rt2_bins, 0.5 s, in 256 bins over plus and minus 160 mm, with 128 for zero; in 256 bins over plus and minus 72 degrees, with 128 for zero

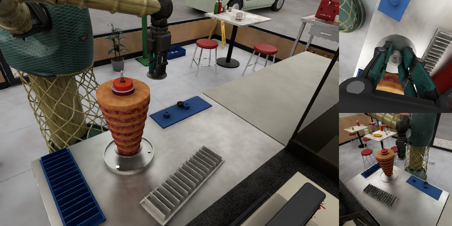R 719 -152 346, -2 -3 -100, 95 -30 -1, 23. Camera 1090 -872 744, -31 73 -60, 90 42 5

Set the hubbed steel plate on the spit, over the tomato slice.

0 107 62 189 131 127 153 255
